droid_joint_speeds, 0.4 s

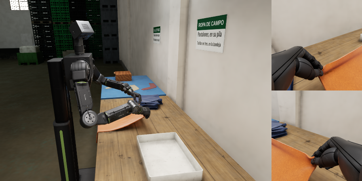R joints 4 32 -19 107 51 -43 18, 492 -128 908, 8 58 -81, 97 14 20, 0, tips 13 36 105, 18 45 106, 2 43 107, -10 39 102, -23 39 92. L joints 16 50 -43 108 44 -27 43, 490 134 908, 9 -57 -81, -97 14 -20, 0, tips 12 -31 105, 19 -43 106, 6 -42 106, -11 -38 103, -24 -39 92. Torso joints 813. Base. Camera 234 -1405 1470, 14 95 -28, 99 -15 -1

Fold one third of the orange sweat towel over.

[0.33, -0.08, -0.10, -0.39, 0.17, -0.01, -0.16, 1.00, 0.000, 0.000, 0.000, 0.000, 0.000, 0.000, 0.000, 0.000, 0.000, 0.000, 0.000, 0.000, 0.000, 0.000, 0.000, 0.36, -0.14, -0.20, -0.38, 0.35, 0.01, -0.28, 1.00, 0.000, 0.000, 0.000, 0.000, 0.000, 0.000, 0.000, 0.000, 0.000, 0.000, 0.000, 0.000, 0.000, 0.000, 0.000, 0.000, 0.000, 0.000, 0.000]
